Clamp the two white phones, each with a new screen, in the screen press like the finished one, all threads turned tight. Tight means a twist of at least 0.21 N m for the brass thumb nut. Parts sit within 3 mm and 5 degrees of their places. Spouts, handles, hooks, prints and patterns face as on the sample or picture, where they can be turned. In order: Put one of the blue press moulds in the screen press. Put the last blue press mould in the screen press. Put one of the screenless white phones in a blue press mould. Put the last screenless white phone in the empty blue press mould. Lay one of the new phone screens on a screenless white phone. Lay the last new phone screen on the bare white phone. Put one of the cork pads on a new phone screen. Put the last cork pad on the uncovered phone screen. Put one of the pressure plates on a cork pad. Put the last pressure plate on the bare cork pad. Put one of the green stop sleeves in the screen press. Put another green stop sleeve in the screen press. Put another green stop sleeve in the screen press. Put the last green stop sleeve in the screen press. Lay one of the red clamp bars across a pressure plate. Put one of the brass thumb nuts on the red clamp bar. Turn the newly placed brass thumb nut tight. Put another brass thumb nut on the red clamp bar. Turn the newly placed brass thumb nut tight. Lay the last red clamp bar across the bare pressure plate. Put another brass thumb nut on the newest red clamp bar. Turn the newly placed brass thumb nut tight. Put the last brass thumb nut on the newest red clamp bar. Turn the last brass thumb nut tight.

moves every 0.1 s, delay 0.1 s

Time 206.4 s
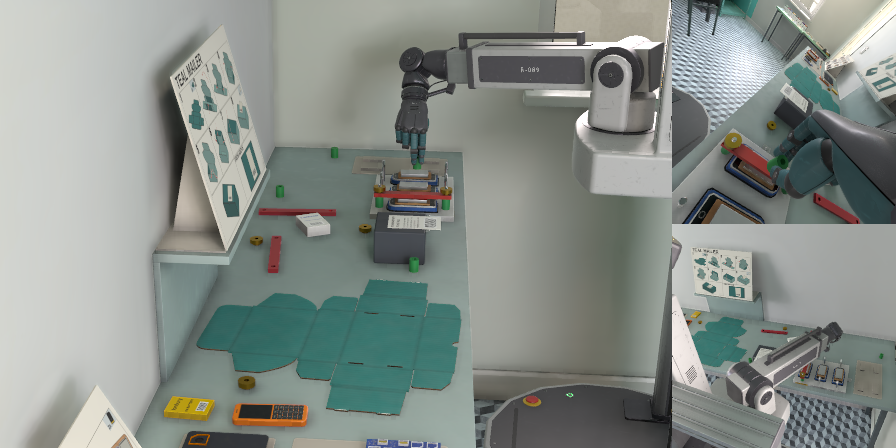C522 R552703871500600499489499401012t515533622i523559622m506561624r492529565l483530557e570651883

R539507535501499499500t499503499i500501500r499500504l500501506
R535510531m500496498r499501504l500501506
R524514522t500503499m500496499r499501504l500500506
R512514512500499499500m500497499r500501503l500500505
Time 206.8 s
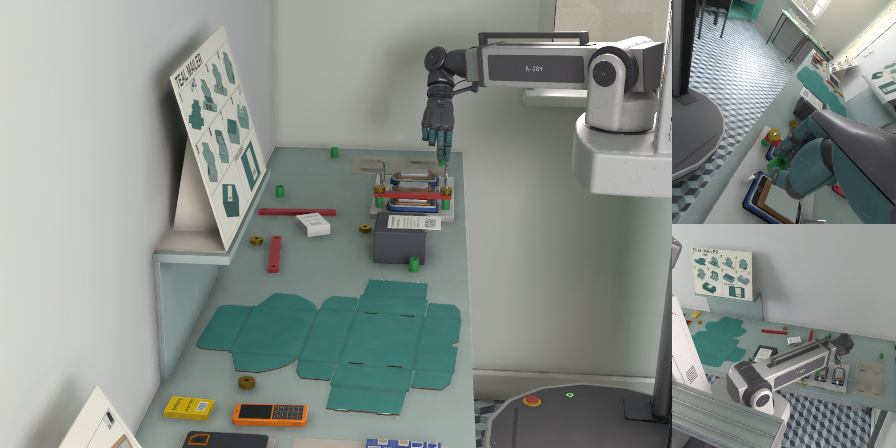C522 R568706884500600500490499401013t515532622i523560622m506561623r492530570l483531562e584653894

R504510505r500500503
R501504502l500501503
hold
hold
hold
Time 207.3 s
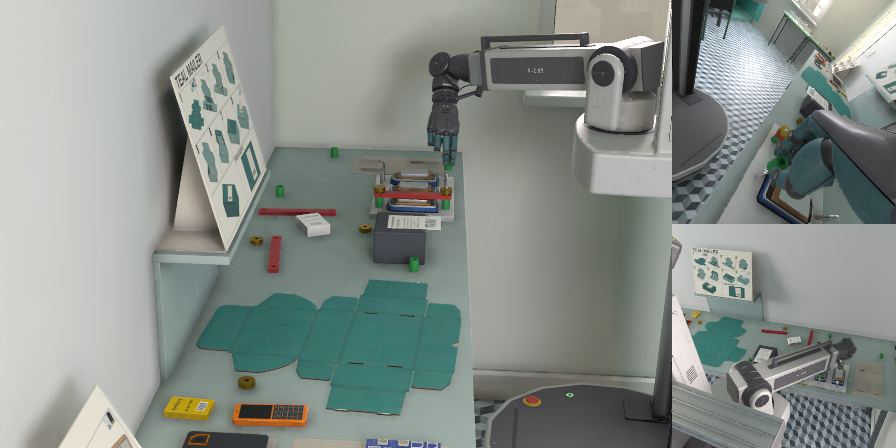C522 R570710886500600500491500400014t515532622i523561622m506561624r492530574l482531567e586656897

Rm500496498
R498500500
Rr500500499
Rt500505499i500499500m500495499r500500498l501500500
R499501500t500507498i500498499m500495498r500500497l501500498
